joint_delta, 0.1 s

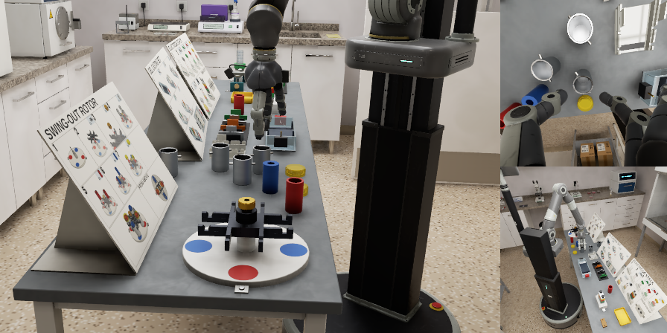R joints 13 31 -18 132 21 24 97, 399 -189 129, 0 1 -100, -92 -40 0, 56, tips 0 -41 176, 30 125 157, 0 39 178, -30 125 156. Torso joints 914. Base. Camera 1546 628 519, -75 -56 -34, -60 80 2

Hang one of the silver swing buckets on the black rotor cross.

R503506504499504495499501t500500500i500500501m500499500r500500500 B500500500
